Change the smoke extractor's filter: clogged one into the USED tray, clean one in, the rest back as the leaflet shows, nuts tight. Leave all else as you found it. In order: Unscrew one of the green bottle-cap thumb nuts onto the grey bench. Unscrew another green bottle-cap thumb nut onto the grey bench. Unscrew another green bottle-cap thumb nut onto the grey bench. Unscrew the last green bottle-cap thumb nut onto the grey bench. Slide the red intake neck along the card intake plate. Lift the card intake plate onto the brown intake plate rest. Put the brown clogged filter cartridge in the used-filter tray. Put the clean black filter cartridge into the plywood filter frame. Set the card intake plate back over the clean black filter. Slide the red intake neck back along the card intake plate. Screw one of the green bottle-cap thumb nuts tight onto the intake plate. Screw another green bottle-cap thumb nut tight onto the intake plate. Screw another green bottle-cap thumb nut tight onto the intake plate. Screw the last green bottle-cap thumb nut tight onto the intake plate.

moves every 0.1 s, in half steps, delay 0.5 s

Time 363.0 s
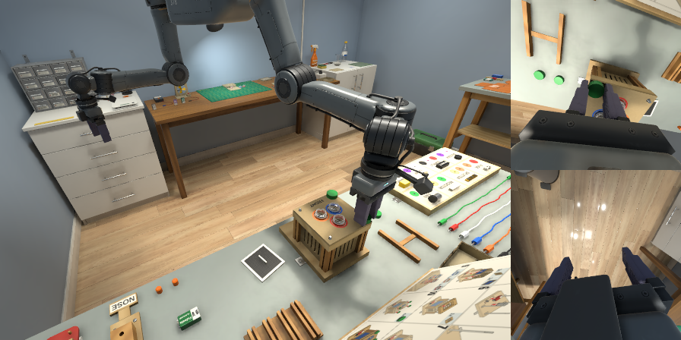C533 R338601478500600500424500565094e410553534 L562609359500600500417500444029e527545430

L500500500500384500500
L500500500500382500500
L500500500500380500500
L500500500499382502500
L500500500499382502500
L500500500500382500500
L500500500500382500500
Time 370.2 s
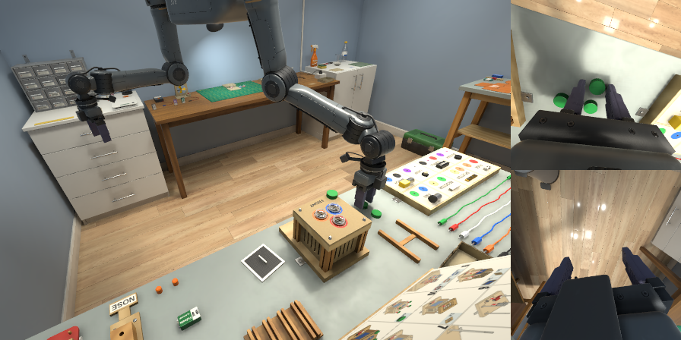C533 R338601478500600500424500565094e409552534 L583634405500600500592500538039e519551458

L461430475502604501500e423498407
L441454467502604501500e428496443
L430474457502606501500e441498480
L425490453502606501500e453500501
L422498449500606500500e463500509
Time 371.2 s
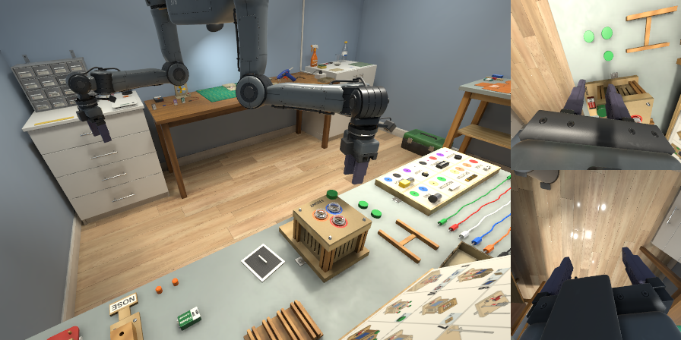C533 R338601478500600500424500565094e409553534 L561604391500600500496500400039e496551439

L495520497499524502500
L498512499
L500508500500500500480
hold
hold
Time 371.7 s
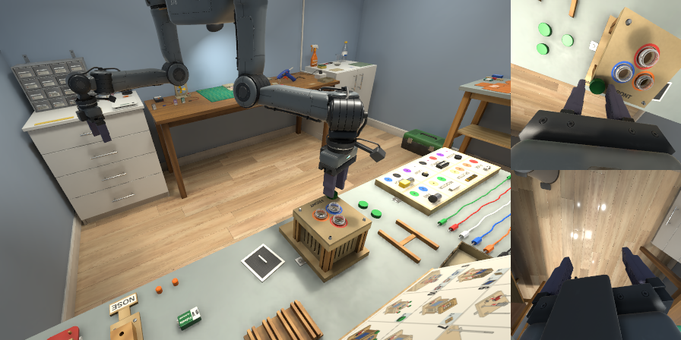C533 R338601478500600500424500565094e410553534 L549608383500600500419500441039e497552445

hold
hold
hold
hold
hold
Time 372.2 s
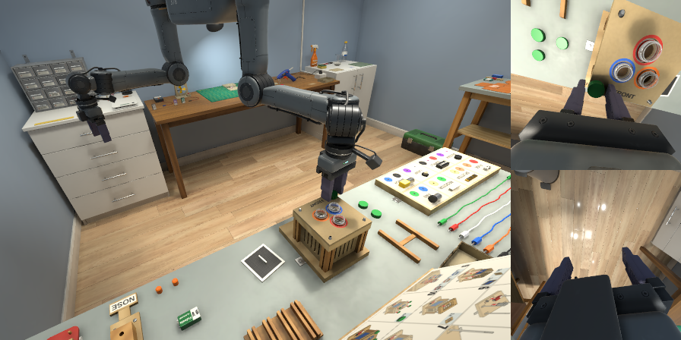C533 R338601478500600500424500565094e410552534 L549610383500600500418500443039e499552447

L500500500500450500500
L500500500500400500500
L500500500500382500500
L500500500500380500500
L500500500500380500500
L500500500500382500500
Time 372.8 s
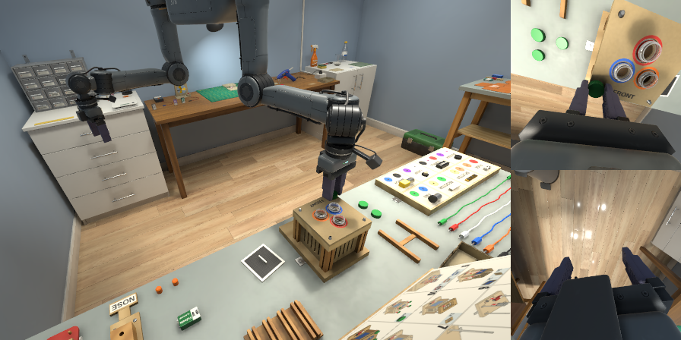C533 R338601478500600500424500565094e410552534 L549610383500600500427500431029e499552448

L500500500500384500500
L500500500500384500500
L500500500500382500500
L500500500500382500500
L500500500500382500500
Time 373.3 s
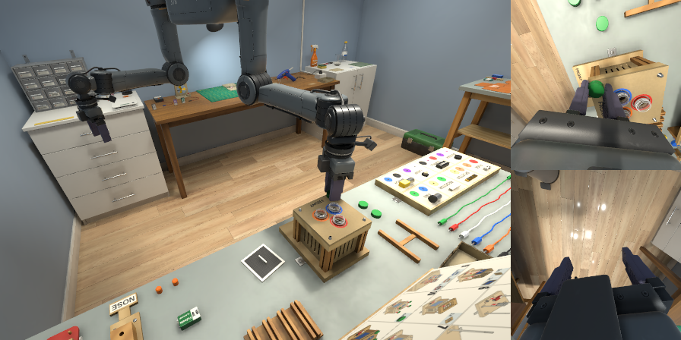C533 R338601478500600500424500565094e410552534 L549610383500600500531500405028e498552455

L500500500500382500500
L500500500500384500500
L500500500500384500500
L500500500500382500500
L500500500500382500500
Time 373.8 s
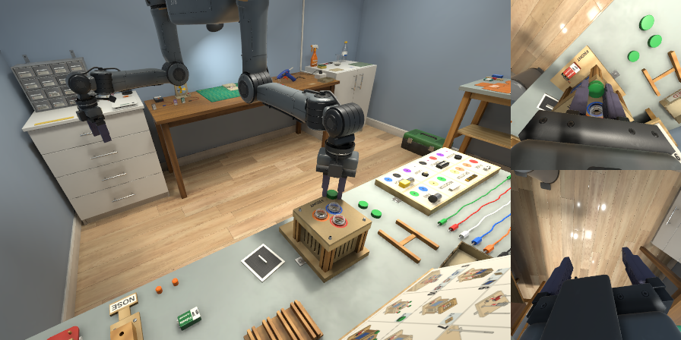C533 R338601478500600500424500565094e410552534 L549610383500600500599500486028e499552459

L500500500500384500500
L500500500500382500500
L500500500500382500500
L500500500500382500500
L500500500499382502500
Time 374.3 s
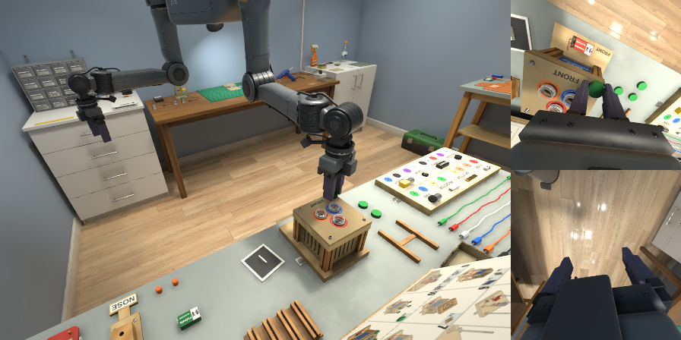C533 R338601478500600500424500565094e410552534 L548610383500600500556500583028e502552460

L500500500499384502500
L500500500500384500500
L500500500500382500500
L500500500500382500500e512500493
L500500500500384500500e500500500
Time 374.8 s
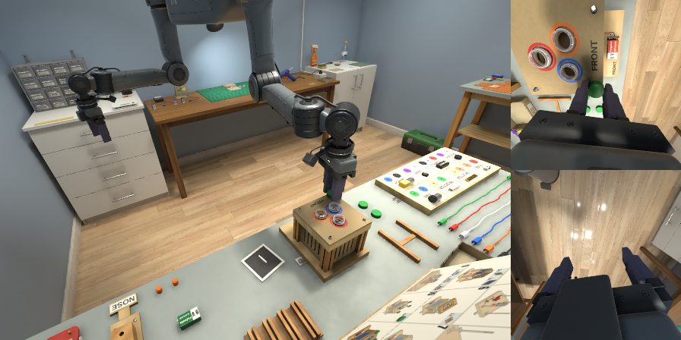C533 R338601478500600500424500565094e410552534 L548610383500600500450500587028e507552457

L500500500500382500500e497500501
L500500500499382502500e498500499
L500500500500382500500e503500499
L500500500500392500511
L500500500500432500500
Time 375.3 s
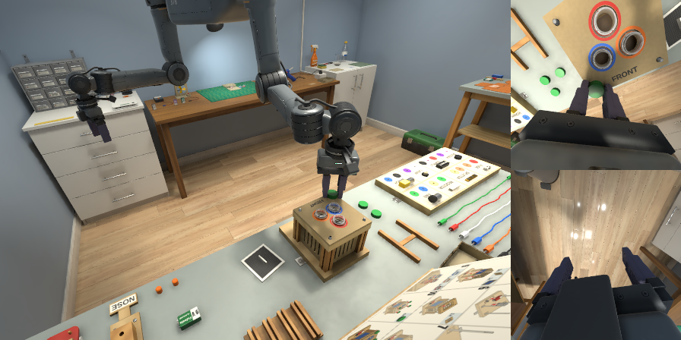C533 R338601478500600500424500565094e410552534 L549610383500600500400500494028e511552454

L500500500500476500500
hold
hold
hold
L500500500500510500500
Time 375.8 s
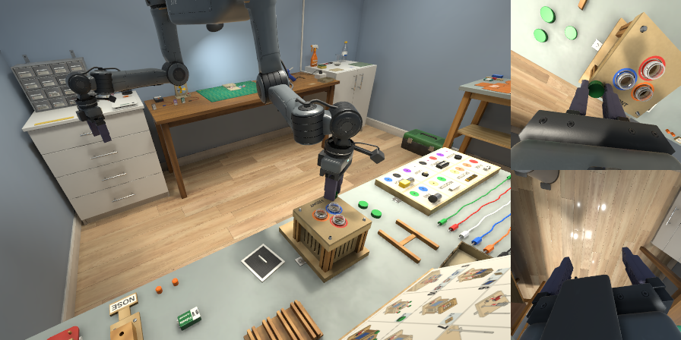C533 R338601478500600500424500565094e410552534 L549610383500600500448500415028e513552453

L500500500500550500500
L500500500500594500500
L500500500500614500500
L500500500500616500500
L500500500500618500500
L500500500499618502500
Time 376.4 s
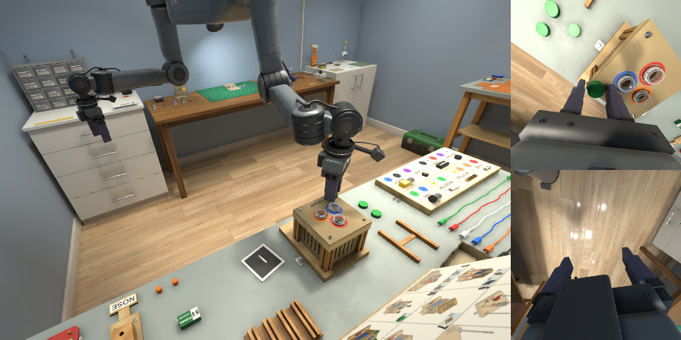C533 R338601478500600500424500565094e410552534 L549610383500600500443500418039e512552454

L500500500499616502500
L500500500498616499500
L500498500498618499500
L499500502500618500500
L500500500500616500500
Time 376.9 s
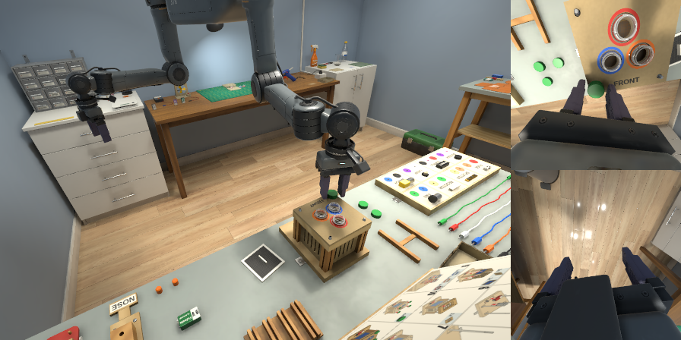C533 R338601478500600500424500565094e410552534 L549610383500600501401500512039e506552458

L500500500500616500500
L500500500500616500500
L501500498500618500500
L501500498500618500500
L500500500500616500500
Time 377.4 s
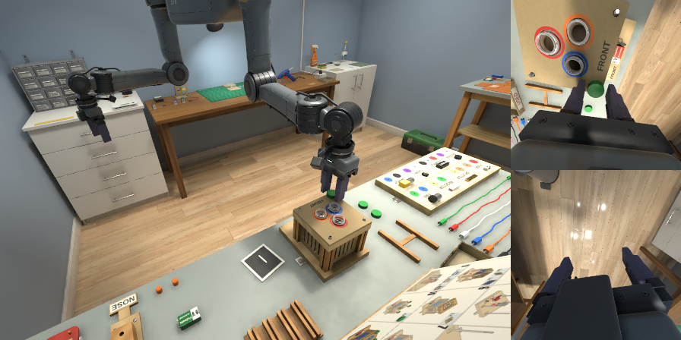C533 R338601478500600500424500565094e410552534 L549610383500600500467500594039e501552460

L497500501500616500500e490502480
L500500500500618500500
L500500500500618500500
L500500500500616500500
L500500500502618501500
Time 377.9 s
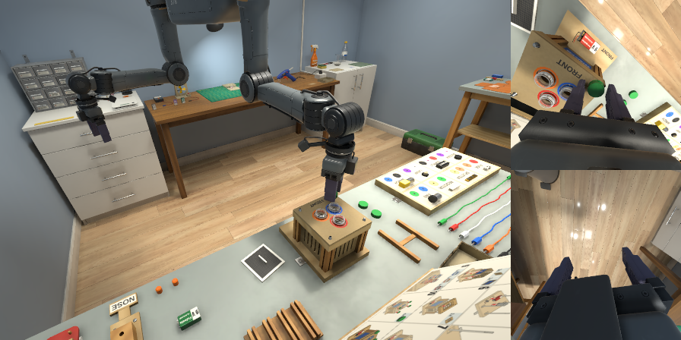C533 R338601478500600500424500565094e410552534 L549610383500600500570500571039e499552458

L500500500502618501500
L501500498500616500500
L500500500500616500500
L500500500500618500500
L498500499500618500500e502498487
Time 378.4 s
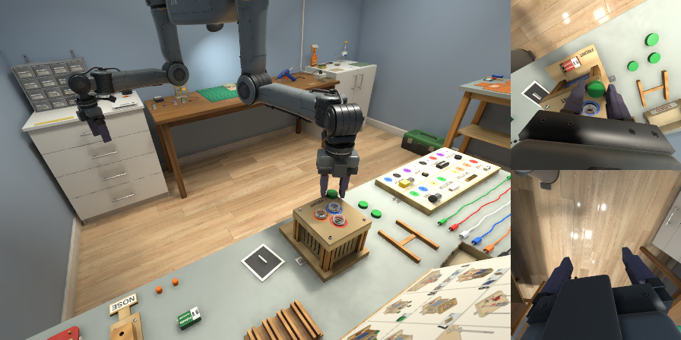C533 R338601478500600500424500565094e410553534 L549610383500600500595500468039e498552452

L500500500500616500500e500500500
L499500502500616500500e499500502
L500500500500618500500e500500500
L500500500500610500480e499500502
L500500500500568500500
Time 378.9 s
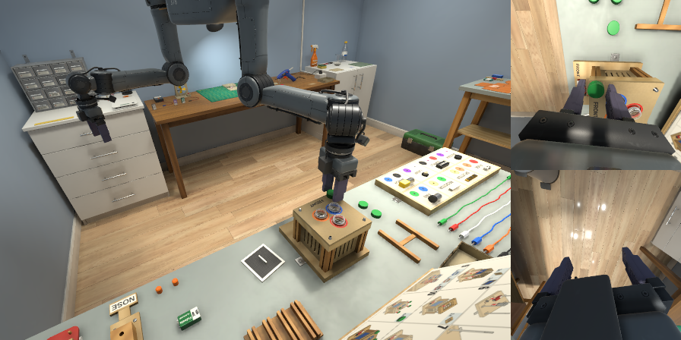C533 R338601478500600500424500565094e410553534 L549610383500600500512500401039e499552446

hold
hold
L500500500500500500500
hold
hold
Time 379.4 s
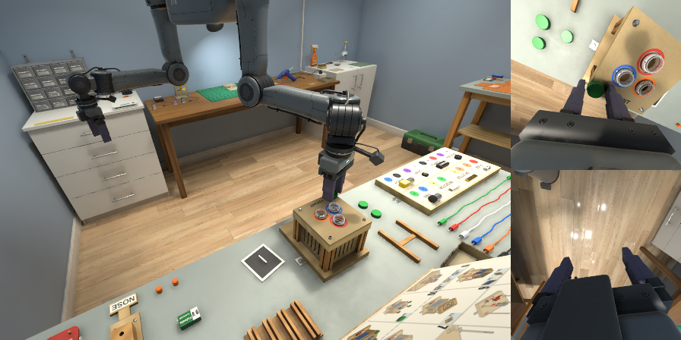C533 R338601478500600500424500565094e410553534 L549610383500600500421500439039e499552446

hold
L500500500500450500500
L500500500500400500500
L500500500500384500500
L500500500500382500500
L500500500500382500500
L500500500500382500500
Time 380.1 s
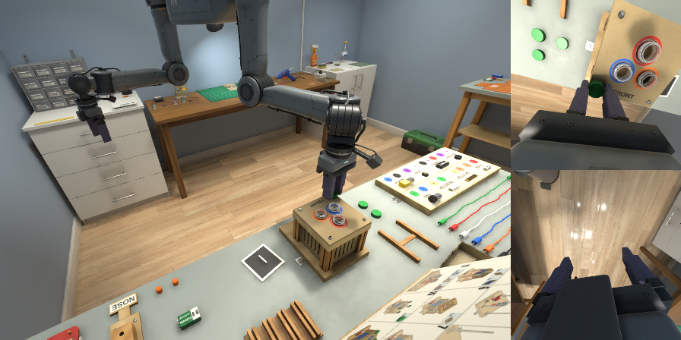C533 R338601478500600500424500565094e410552534 L549610383500600500421500438028e499552447

L500500500500382500500
L500500500500384500500
L500500500500384500500
L500500500500382500500
L500500500499382502500
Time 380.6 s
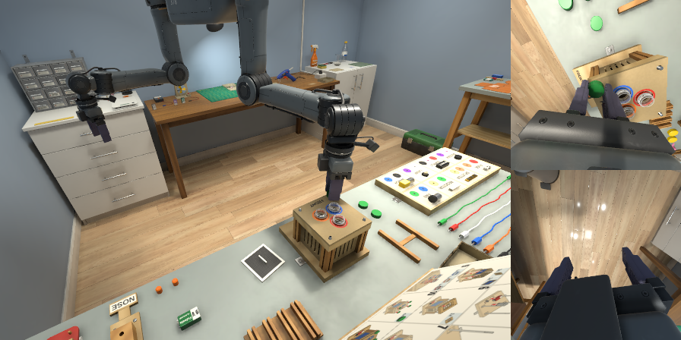C533 R338601478500600500424500565094e410553534 L549610383500600500520500402028e498552454

L500500500499384502500
L500500500500384500500
L500500500500382500500
L500500500500382500500
L500500500499382502500
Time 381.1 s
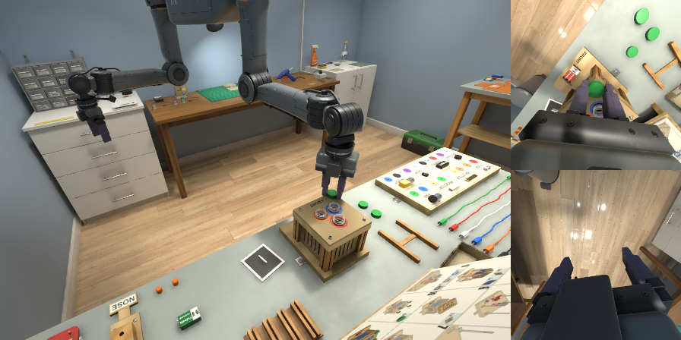C533 R338601478500600500424500565094e410553534 L549610383500600500597500475028e499552459

L500500500499382502500
L500500500500384500500
L500500500500384500500
L500500500500382500500
L500500500500382500500
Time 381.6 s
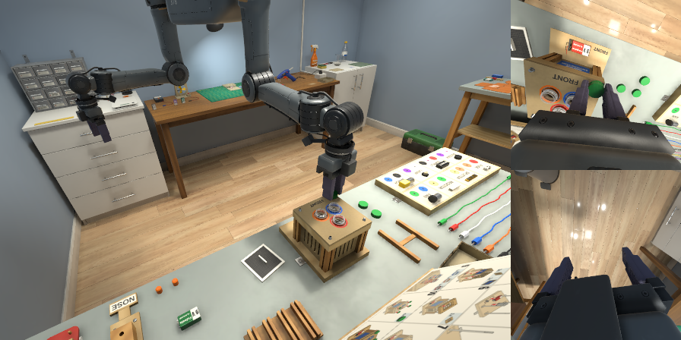C533 R338601478500600500424500565094e410553534 L548610383500600500565500576028e502552460

L500500500498382499500
L500500500498382499500
L500500500500384500500
L500500500500384500500e516498490
L500500500500382500500e504500497
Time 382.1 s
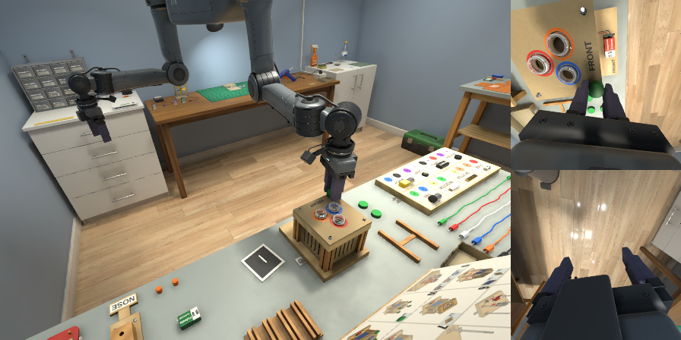C533 R338601478500600500424500565094e410553534 L548610383500600501460499592028e507552457

L500500500500382500500e500500500
L500500500500384500500e500500500
L500500500500384500500e504500497
L500500500500390500511e506498496
L500500500500432500500
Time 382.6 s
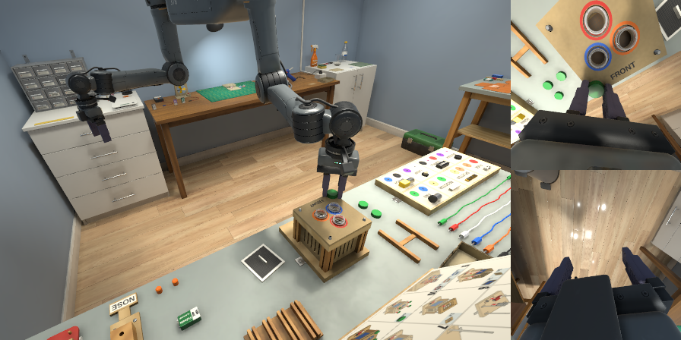C533 R338601478500600500424500565094e410553534 L548610383500600500400500505028e511552454

L500500500500476500500
hold
L500500500500510500500
L500500500500552500500
L500500500500594500500
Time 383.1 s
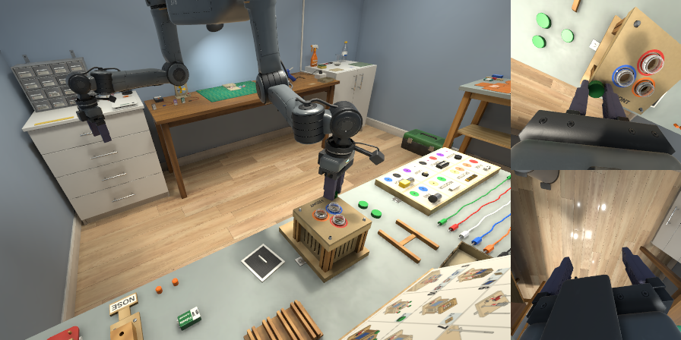C533 R338601478500600500424500565094e410553534 L549610383500600500446500416028e512552454

L500500500500614500500
L500500500500616500500
L500500500498616499500
L500500500498618499500
L500500500500618500500
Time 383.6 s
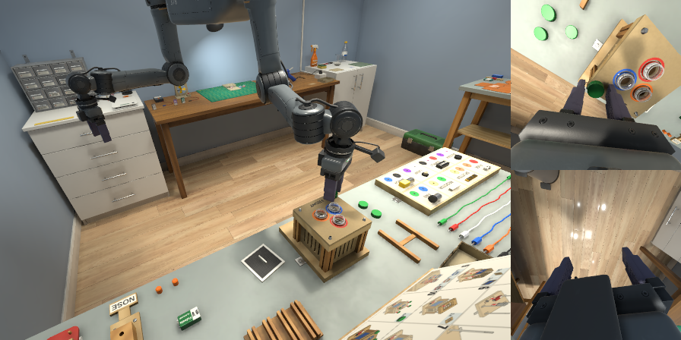C533 R338601478500600500424500565094e410553534 L549610383500600500428500430039e510552455

L500500500500616500500
L500500500500616500500
L499500502500618500500
L500498500500618500500
L500500500500616500500
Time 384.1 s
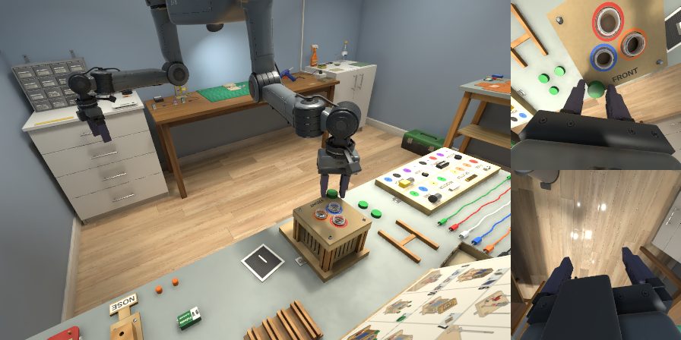C533 R338601478500600500424500565094e409553534 L549610383500600500406500534039e505552458

L500500500500616500500
L500500500499618502500
L501500498499618502500
L500500500500616500500
L500500500500616500500
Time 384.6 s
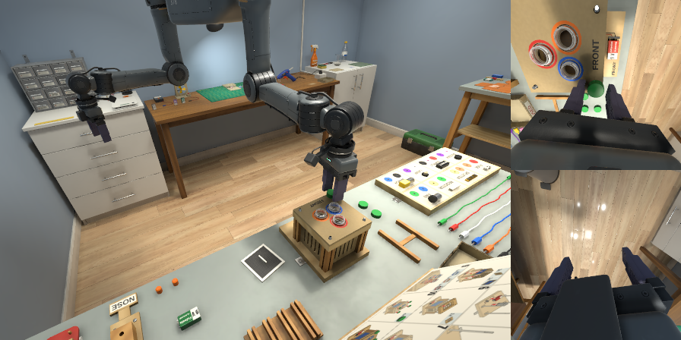C533 R338601478500600500424500565094e410553534 L549609383500600500489500599039e501552460

L500500500500616500500e494500479
L498500499500618500500
L500500500500618500500
L500500500500618500500
L500500500500616500500
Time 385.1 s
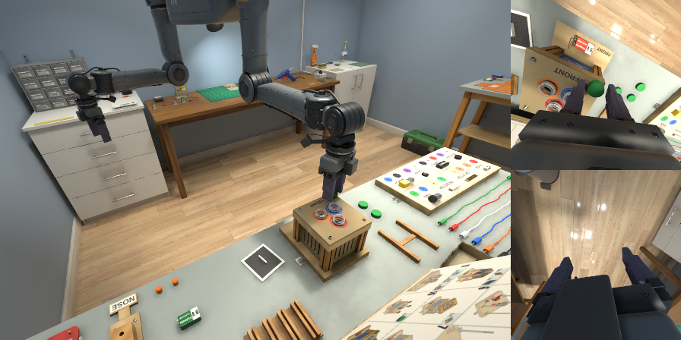C533 R338601478500600500424500565094e410553534 L549609383500600500584500554039e498552457

L500500500500616500500
L500500500500618500500
L500500500500618500500
L500500500500616500500e502498477
L501500498500616500500e501500489
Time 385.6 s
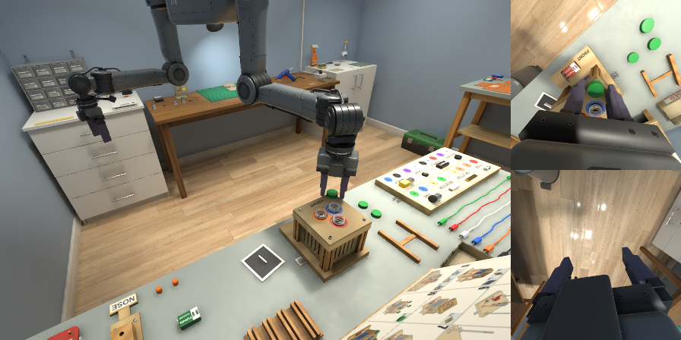C533 R338601478500600500424500565094e410553534 L548609383500600500585500448039e498552452

L500500500500618500500e501500498
L499500502500618500500e500500500
L500500500500608500480e500500500
L500500500500566500500
L500500500500524500500
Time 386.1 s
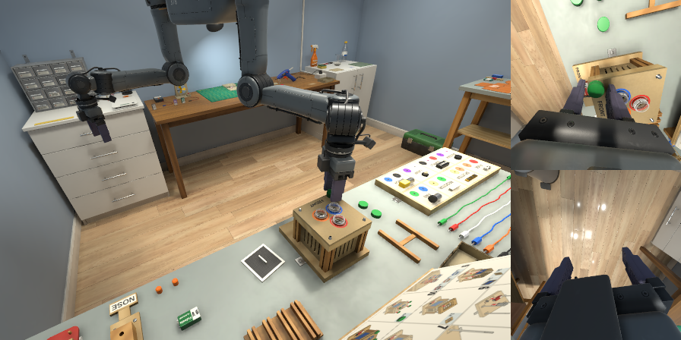C533 R338601478500600500424500565094e410553534 L549609383500600500491500400039e498552446

hold
hold
hold
hold
hold
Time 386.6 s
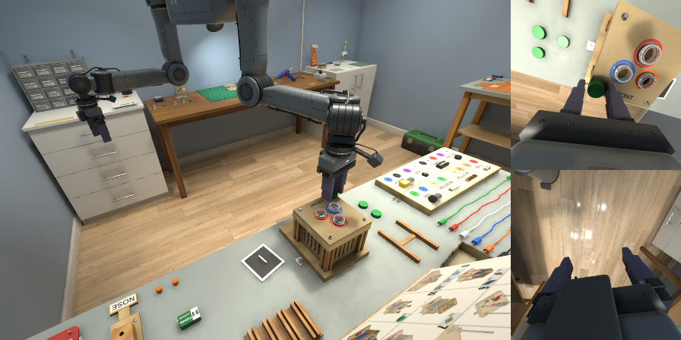C533 R338601478500600500424500565094e410552534 L549610383500600500419500442039e498552445

L500500500500450500500
L500500500500400500500
L500500500500384500500
L500500500500382500500
L500500500500382500500
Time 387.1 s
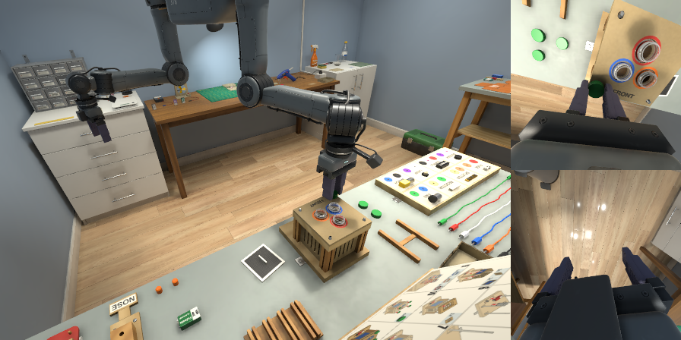C533 R338601478500600500424500565094e410552534 L549610383500600500418500442029e498552445

L500500500500382500500
L500500500500382500500
L500500500500384500500
L500500500500384500500
L500500500500382500500
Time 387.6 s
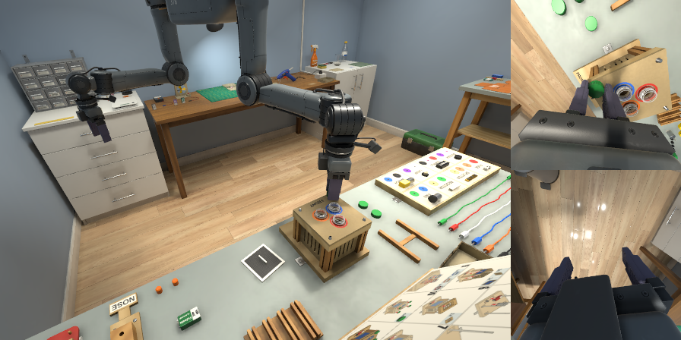C533 R338601478500600500424500565094e410552534 L549610383500600500509500400029e497552453

L500498500499382502500
L500498500499382502500
L500498500500384500500
L500498500500384500500
L500498500499382502500
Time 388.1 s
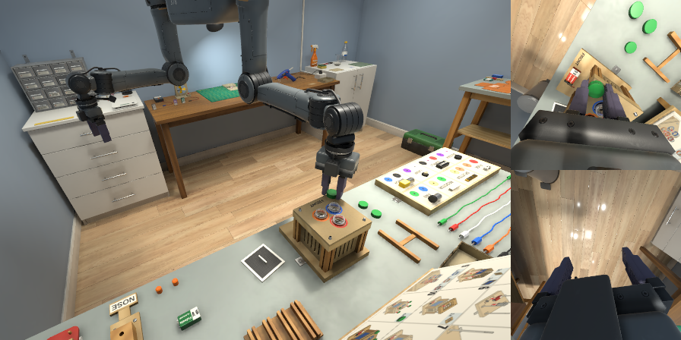C533 R338601478500600500424500565094e409552534 L549609383500600500593500464029e498552458

L500498500499382502500
L500498500499382502500
L500498500499382502500
L500498500500384500500
L500498500500384500500
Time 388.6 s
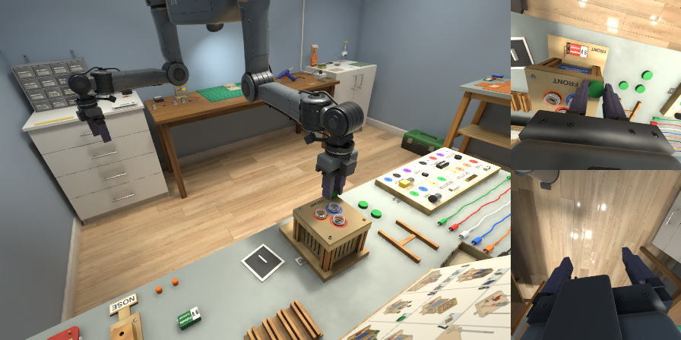C533 R338601478500600500424500565094e410552534 L548609383500600500573500568029e501552460

L500498500498382499500
L500498500498382499500
L502498501500382500500
L502498501500382500500
L500498500498382499500e516498490
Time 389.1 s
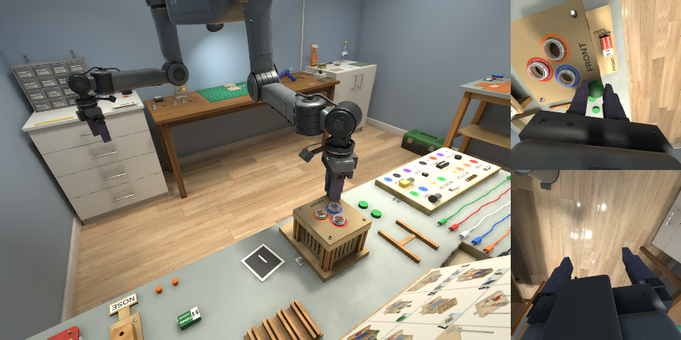C533 R338601478500600500424500565094e410552534 L548609383500600500471500596029e506552458

L500498500500384500500e508500497
L500498500500384500500e504500502
L502498501500382500500e504500502
L500500500500382500500e503500499
L500500500500392500500
